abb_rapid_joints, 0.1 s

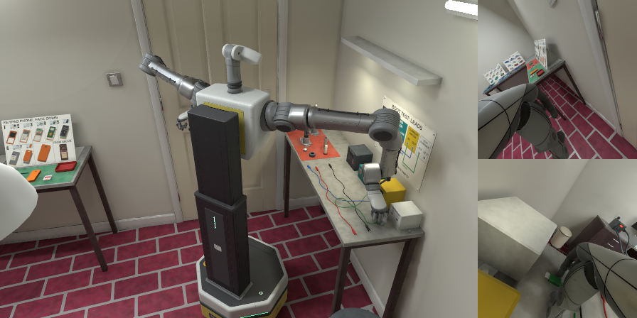R joints 36 96 -96 96 -108 64 -16, 201 -661 806, -1 -3 -100, -79 -62 3, 16, tips 16 28 122, 17 74 123, 7 47 78, -11 44 70. L joints 78 107 -117 142 -116 93 1, 203 498 983, 4 9 -100, 58 -81 -5, 15, tips 16 -29 122, 18 -73 124, 7 -47 80, -11 -43 71. Torso joints 791. Base. Camera -1066 -830 1894, 68 50 -53, 57 -82 -5
T_ROB_R: MoveAbsJ [36.3,95.9,-96.2,96.4,-107.8,63.6,-15.6], vmax, fine, tool0;
T_ROB_R: g_MoveTo 16.2;
T_ROB_R: Set_thumb [16.0,28.1,122.5];
T_ROB_R: Set_index [17.4,73.9,123.5];
T_ROB_R: Set_middle [6.8,47.3,77.9];
T_ROB_R: Set_ring [-10.8,43.7,69.8];
T_ROB_L: MoveAbsJ [78.4,107.1,-116.6,141.7,-115.7,93.2,1.1], vmax, fine, tool0;
T_ROB_L: g_MoveTo 15.2;
T_ROB_L: Set_thumb [16.1,-28.8,122.3];
T_ROB_L: Set_index [17.8,-73.2,123.6];
T_ROB_L: Set_middle [6.8,-47.3,79.9];
T_ROB_L: Set_ring [-10.7,-43.5,70.9];
Set_torso [790.9];
Set_base [0.0,0.0,0.0];

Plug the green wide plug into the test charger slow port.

T_ROB_R: g_MoveTo 14.2;
T_ROB_R: Set_thumb [15.9,28.7,122.8];
T_ROB_R: Set_index [17.6,73.0,123.6];
T_ROB_R: Set_middle [6.8,47.4,79.8];
T_ROB_R: Set_ring [-10.8,43.6,70.2];
T_ROB_L: g_MoveTo 14.9;
T_ROB_L: Set_thumb [16.4,-29.2,122.6];
T_ROB_L: Set_index [17.7,-73.6,123.5];
T_ROB_L: Set_middle [6.8,-47.3,80.0];
T_ROB_L: Set_ring [-10.7,-43.9,70.6];
Set_base [0.1,0.0,0.0];
